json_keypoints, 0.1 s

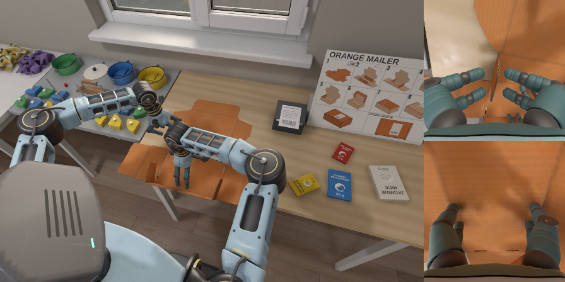R 443 25 14, 0 1 -100, -100 -1 0, 112, tips 19 -67 131, 19 66 131, -19 66 131, -19 -67 131. L 563 150 59, 7 -13 -99, 21 -97 14, 26, tips 19 21 109, 19 -21 109, -19 -21 109, -19 21 109. Base. Camera 59 -249 821, 54 23 -81, 30 -95 -7
{"right": {"points": [443.3, 24.6, 134.3, 509.2, 26.0, 14.3, 377.5, 24.8, 14.3], "thumb": [18.6, -66.5, 130.7], "index": [18.6, 66.2, 131.1], "middle": [-18.6, 66.4, 131.0], "ring": [-18.6, -66.6, 131.1]}, "left": {"points": [554.2, 165.9, 177.9, 567.5, 128.0, 62.6, 557.9, 172.2, 56.0], "thumb": [18.6, 20.8, 109.0], "index": [18.6, -21.1, 108.9], "middle": [-18.6, -21.3, 108.7], "ring": [-18.6, 21.3, 108.9]}, "base": [0.0, 0.0, 0.000]}

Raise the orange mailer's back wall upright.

{"right": {"points": [442.8, 23.9, 125.0, 508.8, 25.0, 5.0, 377.1, 23.7, 4.9], "thumb": [18.6, -65.3, 131.7], "index": [18.6, 66.3, 131.3], "middle": [-18.6, 66.0, 131.2], "ring": [-18.6, -65.6, 131.2]}, "left": {"points": [575.0, 151.2, 170.0, 591.9, 128.8, 51.2, 579.4, 172.1, 49.8], "thumb": [18.6, 20.0, 108.4], "index": [18.6, -21.6, 109.4], "middle": [-18.6, -21.3, 108.9], "ring": [-18.6, 21.4, 109.1]}, "base": [0.2, 0.0, 0.000]}
